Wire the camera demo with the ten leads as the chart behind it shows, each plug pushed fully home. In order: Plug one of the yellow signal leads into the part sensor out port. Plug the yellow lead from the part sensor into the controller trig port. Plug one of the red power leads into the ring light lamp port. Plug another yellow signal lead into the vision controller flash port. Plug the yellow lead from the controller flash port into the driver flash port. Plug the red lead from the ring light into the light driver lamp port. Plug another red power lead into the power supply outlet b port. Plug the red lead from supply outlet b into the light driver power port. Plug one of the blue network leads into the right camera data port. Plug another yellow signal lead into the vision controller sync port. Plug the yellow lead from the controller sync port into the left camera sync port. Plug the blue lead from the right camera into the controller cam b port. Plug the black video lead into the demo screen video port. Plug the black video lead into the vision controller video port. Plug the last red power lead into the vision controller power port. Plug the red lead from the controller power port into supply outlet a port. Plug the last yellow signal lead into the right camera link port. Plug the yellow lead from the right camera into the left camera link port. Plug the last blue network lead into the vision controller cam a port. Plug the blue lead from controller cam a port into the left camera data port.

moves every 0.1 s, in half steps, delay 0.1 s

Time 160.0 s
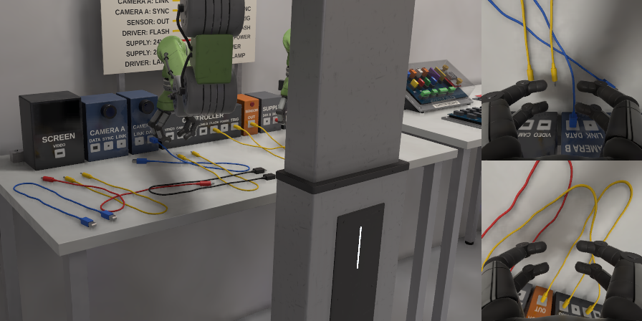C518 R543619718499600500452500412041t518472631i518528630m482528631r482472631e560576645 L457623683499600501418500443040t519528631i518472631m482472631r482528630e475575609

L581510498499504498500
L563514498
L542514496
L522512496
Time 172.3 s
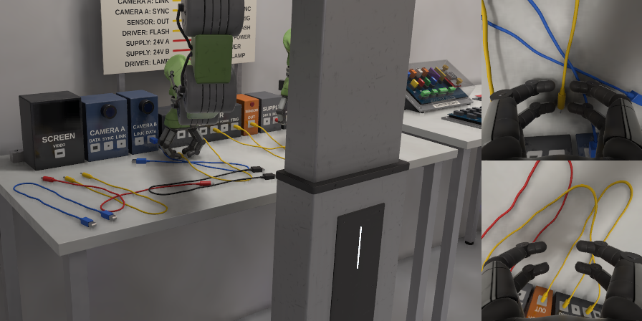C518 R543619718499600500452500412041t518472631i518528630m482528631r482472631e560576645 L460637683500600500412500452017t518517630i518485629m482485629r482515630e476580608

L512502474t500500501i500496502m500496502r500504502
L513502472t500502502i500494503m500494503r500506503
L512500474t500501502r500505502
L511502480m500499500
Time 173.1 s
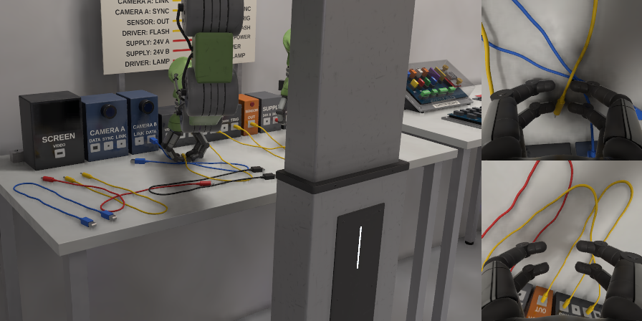C518 R543619718499600500452500412041t518472631i518528630m482528631r482472631e560576645 L463637678499600500412500453019t518518631i518483631m482483630r482517631e479583602

L503504492499498498500t500496500i500503500m500502500r500499501
L503504492494502496500t500494499i500505500m500505500r500495500
L501502493490508493500
L499500494488512492500t500496500i500505500m500505500r500495500
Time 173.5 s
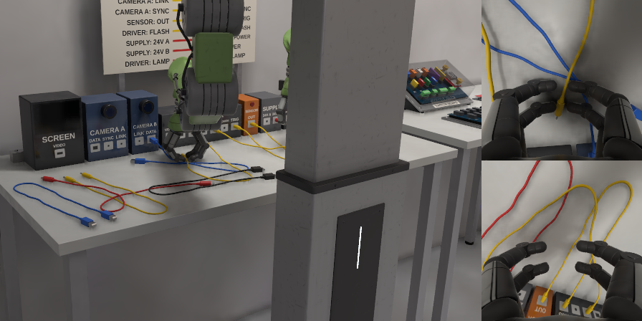C518 R543619718499600500452500412041t518472631i518528630m482528631r482472631e560576645 L463637678501600497411499455012t518514631i518486631m482486630r482514631e478582603

L500498496486514493500t500497500i500505500m500505500r500495500
L501500497489510496500t500497500i500505500m500499500r500500499
L499500498497504497500t500496500i500505500r500500499
Lt500496500i500505500
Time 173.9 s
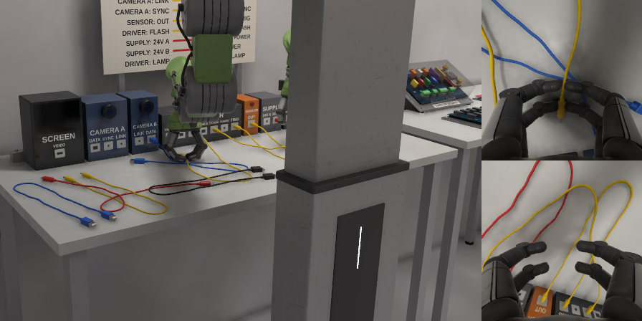C518 R543619718499600500452500412041t518472631i518528630m482528631r482472631e560576645 L463637677504599489407499462002t518510631i518492631m482487631r482513631e477579608

Lt500496500i500505500
Lt500496500i500505500
Lt500495499i500506499
Lt500497498i500505497m500504499r500497499
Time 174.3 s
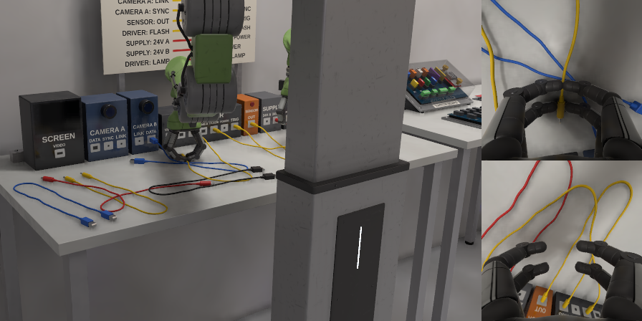C518 R543619718499600500452500412041t518472631i518528630m482528631r482472631e560576645 L463637677504599489407500462000t518508632i518494633m482486631r482513630e477578608

Lt500493494i500511492m500510495r500491495
Lt500489492i500517488m500515492r500485492
L501498497t500488491i500518487m500515491r500485491
L501490497500500500500
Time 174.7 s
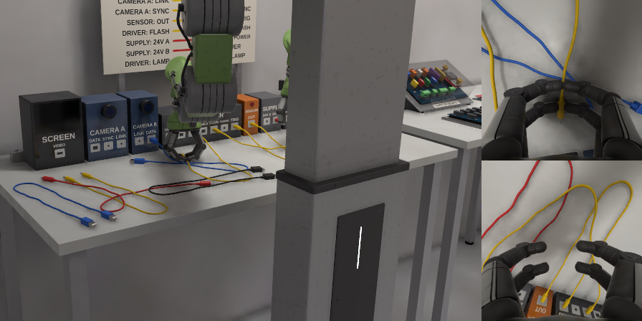C518 R543619718499600500452500412041t518472631i518528630m482528631r482472631e560576645 L463637677504599489407500462000t518508632i518495632m482489630r482511630e477578608

L501482497
L499468498
L499458498
L499458498
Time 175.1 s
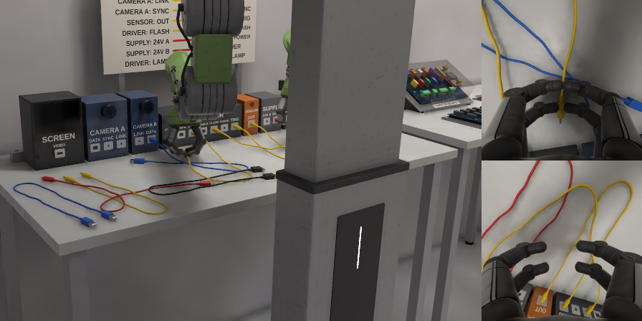C518 R543619718499600500452500412041t518472631i518528630m482528631r482472631e560576645 L463632677504599489407500462000t518508632i518495632m482489630r482511630e477577608

L499466498
L501482497
hold
hold
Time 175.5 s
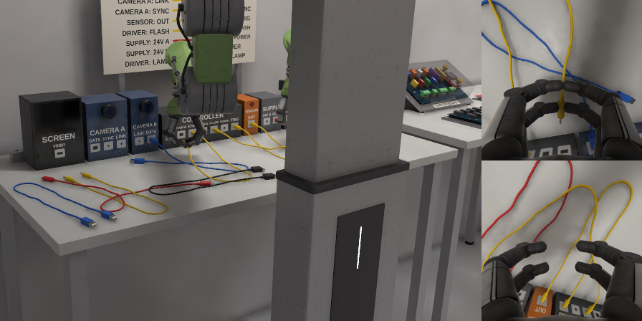C518 R543619718499600500452500412041t518472631i518528630m482528631r482472631e560576645 L463627677504599489407500462000t518508632i518495632m482489630r482511630e477574609

hold
L490494493500494500500
L477486488500486500500
L457478482503482501500
L438472476503480503500
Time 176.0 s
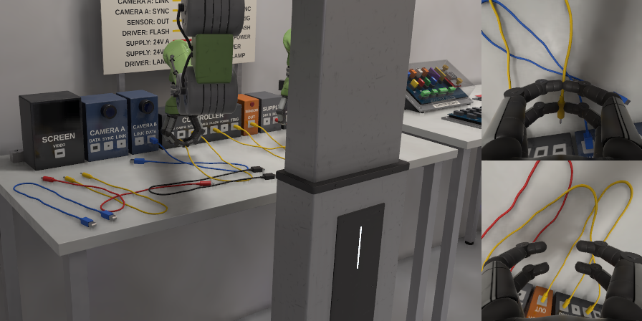C518 R543619718499600500452500412041t518472631i518528630m482528631r482472631e560576645 L461625676505599489409500458000t518508632i518495632m482489630r482511630e476573608

L422470470503482503500
L413478465506486504500
L410492462506488504500
L411506464506490504500
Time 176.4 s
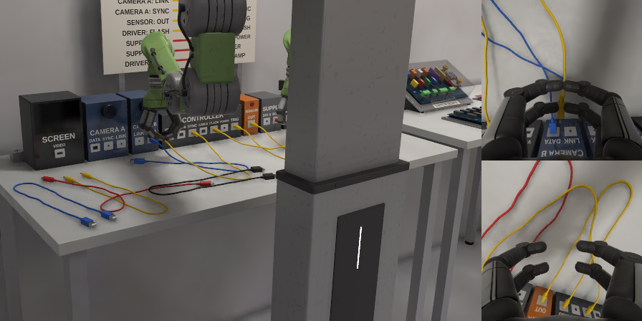C518 R543619718499600500452500412041t518472631i518528630m482528631r482472631e560576645 L445620670504600494416500446000t518508632i518495632m482489630r482511630e470572604

L412520468507490506500
L419530471505492506500
L433536483505494506500
L448534497507494506500
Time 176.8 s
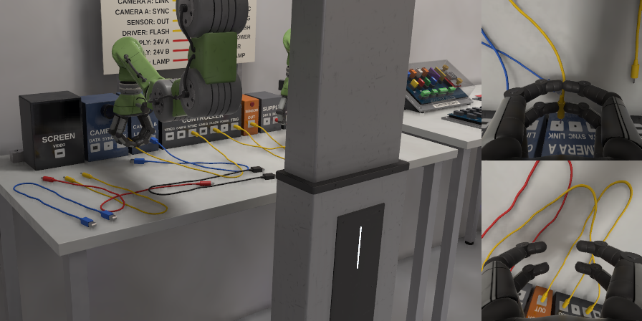C518 R543619718499600500452500412041t518472631i518528630m482528631r482472631e560576645 L426624664502600498420500440000t518508632i518495632m482489630r482511630e464576600

L465528510507496506500
L479518516
L491508513
L495504509
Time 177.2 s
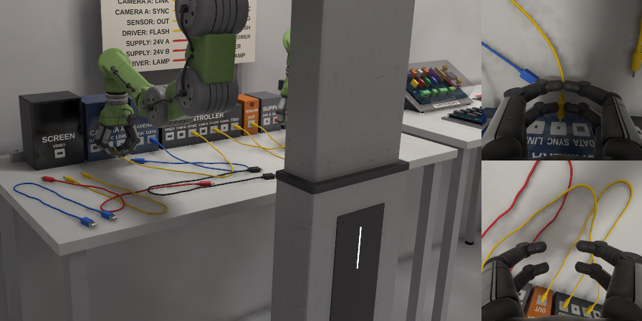C518 R543619718499600500452500412041t518472631i518528630m482528631r482472631e560576645 L417630665499600502422500438000t518508632i518495632m482489630r482511630e461579601

hold
hold
L501498497501500502500
hold
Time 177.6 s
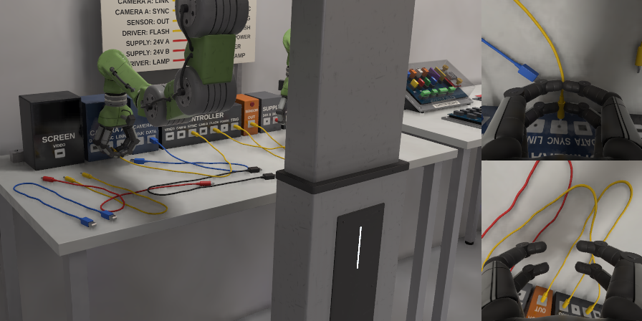C518 R543619718499600500452500412041t518472631i518528630m482528631r482472631e560576645 L416631667498600502422500438000t518508632i518495632m482489630r482511630e461579602

hold
L500498500502502499500t500486489i500521484m500518489r500482489
L499498503502504499500t500479482i500530472m500527479r500472478
L497498503501504502500t500475477i500534464m500532472r500468471
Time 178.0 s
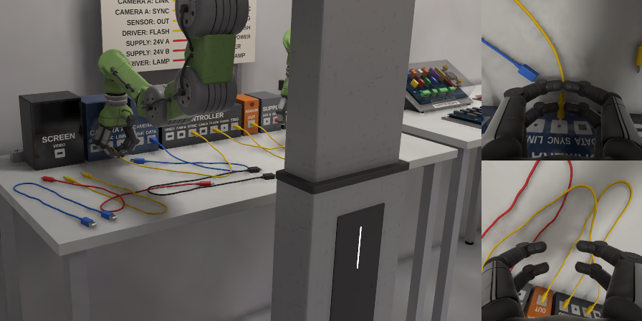C518 R543619718499600500452500412041t518472631i518528630m482528631r482472631e560576645 L416631667498600503421500438000t518508632i518495632m482489630r482511630e461579601

L495500504501504502500t500475476i500535463m500532471
L494498507r500468471
L494494507
L493492508503500501500m500532472
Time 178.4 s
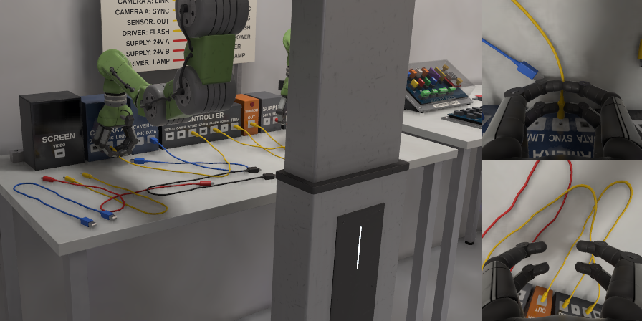C518 R543619718499600500452500412041t518472631i518528630m482528631r482472631e560576645 L415631668497600503420500441000t518507632i518495632m482489629r482510629e460579602

L490490511503500501500
L489488514501500502500
L488486517
L486486517
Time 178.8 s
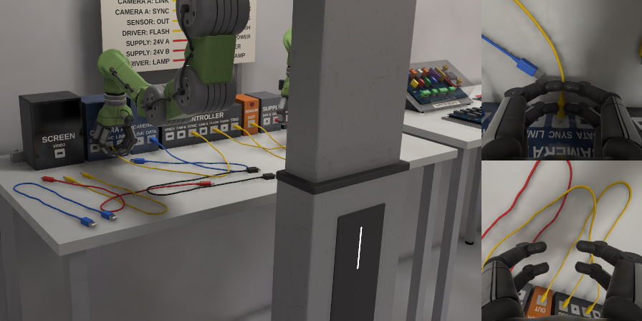C518 R543618717499600500452500412041t518472631i518528630m482528631r482472631e560576645 L415631669496600506420500440000t518508632i518495632m482489629r482510629e460579602

L484486518
L483484521t501474477
hold
L486486517
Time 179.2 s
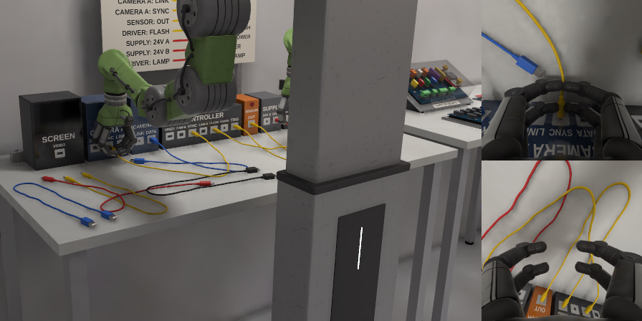C518 R543618717499600500452500412041t518472631i518528630m482528631r482472631e560576645 L414631669495600507420500440000t518507632i518495632m482489629r482510629e460579602

L490488511m500532471
L493488508r500467471
L494490507i500536462
Lt500475475
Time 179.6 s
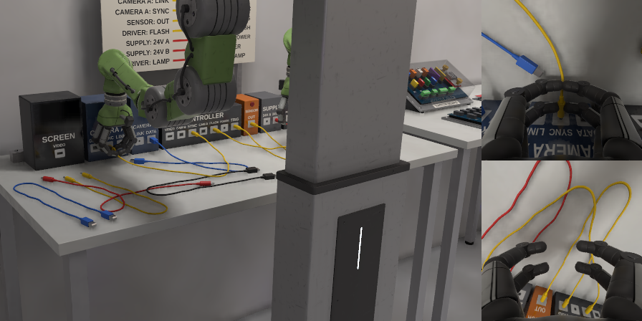C518 R543618717499600500452500412041t518472631i518528630m482528631r482472631e560576645 L414631669494600508420500440000t518507632i518495632m482489629r482510629e460580602

L494490507m500533471
hold
Lt501474476
Lr500467470
L495492504
L498492501
L503492497t501474475i500536461m500533470
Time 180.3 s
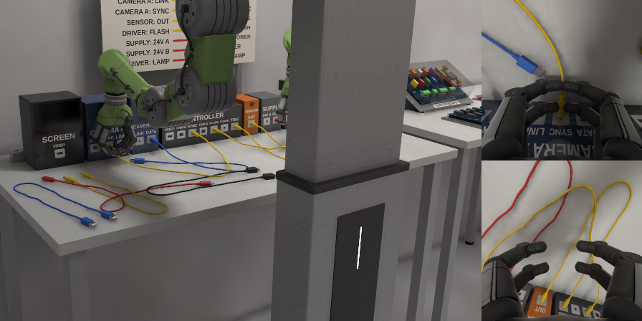C518 R543619718499600500452500412041t518472631i518528630m482528631r482472631e560576645 L414631669494600508420500440000t518507633i518495633m482489630r482510630e461580602

L507492490
L509496487
L511500486496500495500
L508502490496500495500
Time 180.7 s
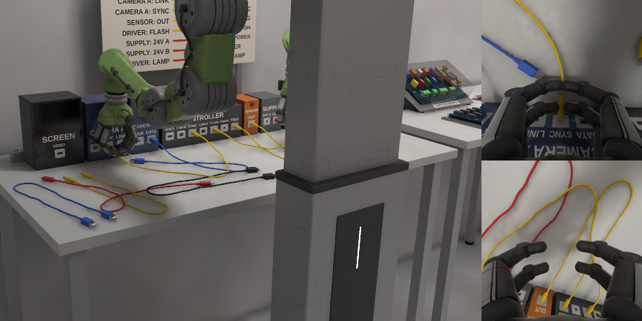C518 R543619718499600500452500412041t518472631i518528630m482528631r482472631e560576645 L416630668496600506420500440000t518506633i518494633m482489630r482510630e461580601

L505504491495500498500
hold
L499502498499500498500
hold
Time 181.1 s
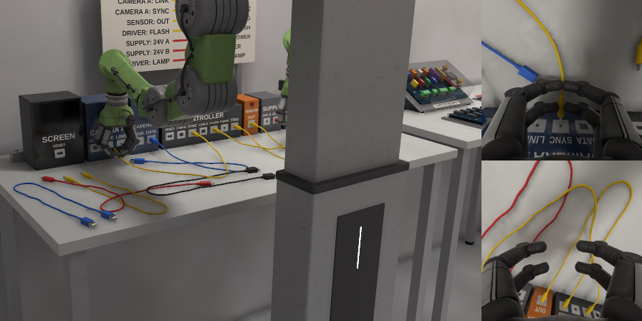C518 R543619718499600500452500412041t518472631i518528630m482528631r482472631e560576645 L416631667497600503420500440000t518506633i518494633m482489630r482510630e461579601

L501498497
hold
hold
L499496498500502500500
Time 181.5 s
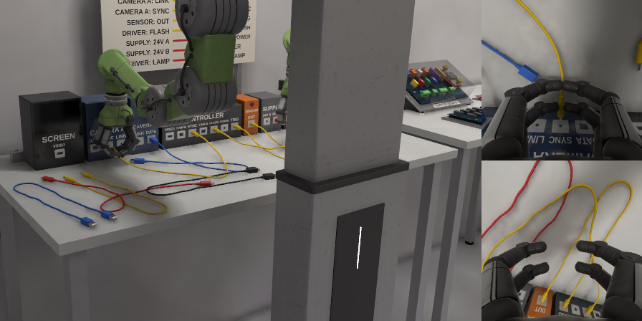C518 R543619718499600500452500412041t518472631i518528630m482528631r482472631e560576645 L416631667498600503420500440000t518506633i518494633m482489630r482510630e461579601

L498494501
L495494504501502502500
L494496505
L494498507
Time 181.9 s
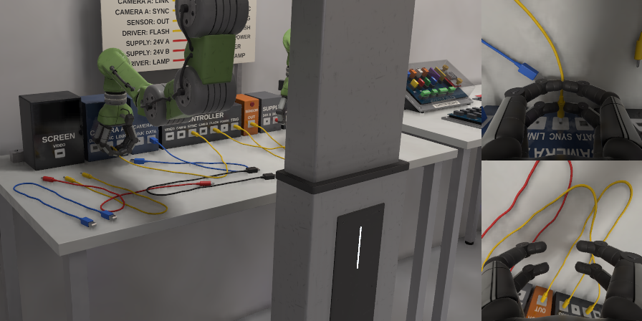C518 R543619718499600500452500412041t518472631i518528630m482528631r482472631e560576645 L416630667497600503419500442000t518506633i518494633m482489630r482510630e460579602

L493498510503500501500
L492496510
L490494511501500502500
L487492515
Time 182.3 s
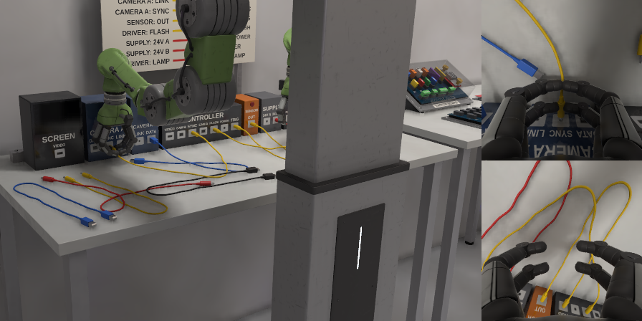C518 R543618717499600500452500412041t518472631i518528630m482528631r482472631e560576645 L415630669496600505419500441000t518506633i518494633m482489630r482510630e460579603

L488490517
L486488517
L484488518
hold
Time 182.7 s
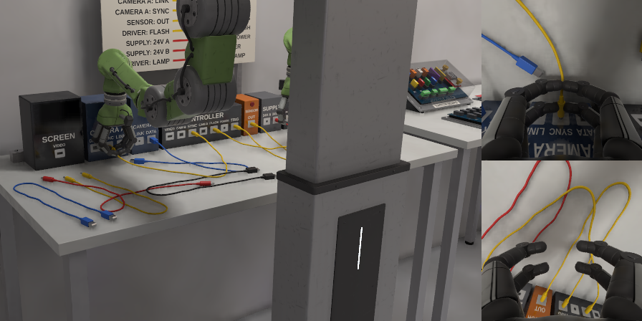C518 R543618717499600500452500412041t518472631i518528630m482528631r482472631e560576645 L414630669495600507419500441000t518506633i518494633m482489630r482510630e460579602

L487488515
L492490510
L494492507
L495494504
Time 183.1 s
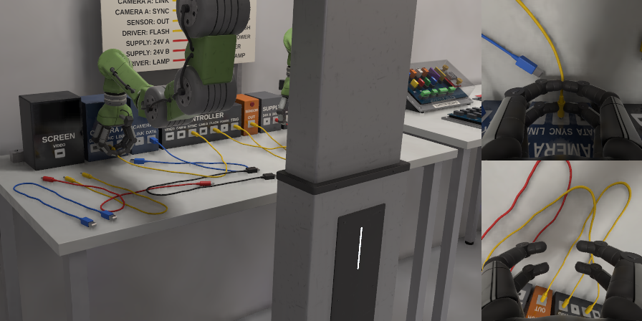C518 R543618717499600500452500412041t518472631i518528630m482528631r482472631e560576645 L414630669494600508419500441000t518506633i518494633m482489630r482510630e460580602

hold
hold
L494492507
L493492510
L491490513
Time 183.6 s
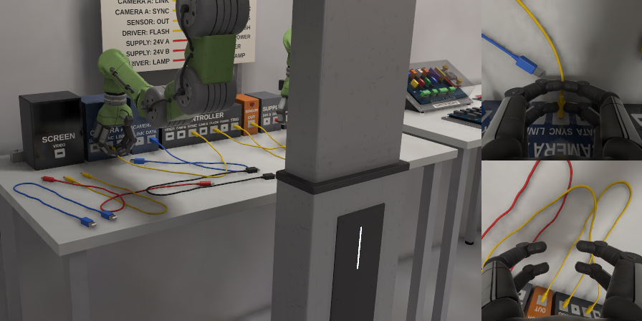C518 R543618718499600500452500412041t518472631i518528630m482528631r482472631e560576645 L414630669494600508419500441000t518506633i518494633m482489630r482510630e460580602

L488488517
L484488518
L483486521
hold
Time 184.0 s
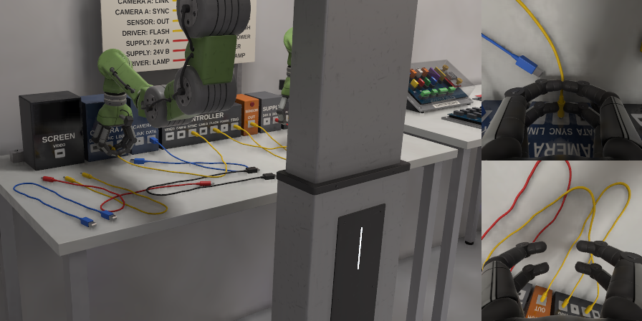C518 R543618717499600500452500412041t518472631i518528630m482528631r482472631e560576645 L414630669494600508419500441000t518506633i518494633m482489630r482510630e460580602

hold
L487488515
L491490509
L494492507
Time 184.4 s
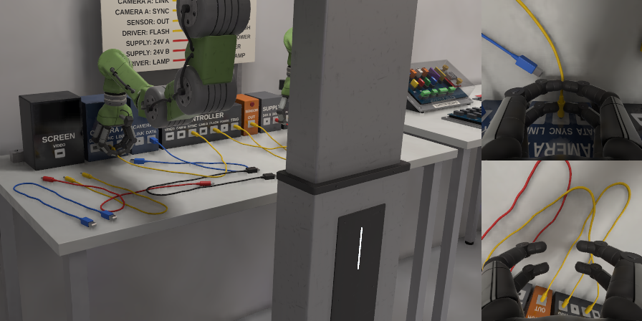C518 R543618717499600500452500412041t518472631i518528630m482528631r482472631e560576645 L414630670494600508419500441000t518506633i518494633m482489630r482510630e460580602

L495494504
hold
hold
L498494501
